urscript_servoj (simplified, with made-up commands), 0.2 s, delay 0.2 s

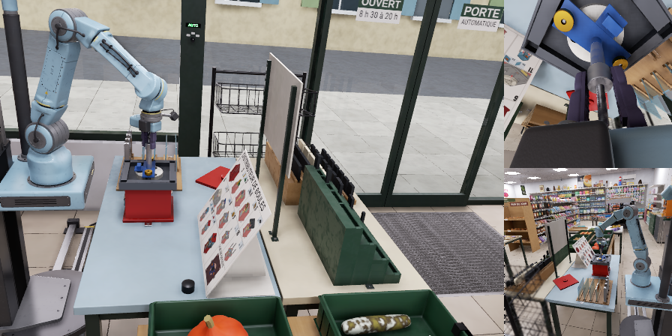R joints 22 12 -7 113 -16 64 84, 424 -192 1055, 0 0 -100, -75 66 -1, 24. Torso joints 501. Base. Camera 433 -1578 1625, 22 88 -42, 98 -20 9
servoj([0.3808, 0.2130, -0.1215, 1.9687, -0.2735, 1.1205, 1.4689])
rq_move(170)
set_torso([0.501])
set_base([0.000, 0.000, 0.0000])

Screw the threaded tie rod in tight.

servoj([0.3461, 0.2041, -0.1664, 1.9821, -0.2558, 1.1044, 1.7267])
rq_move(255)
set_base([0.000, 0.000, -0.0002])
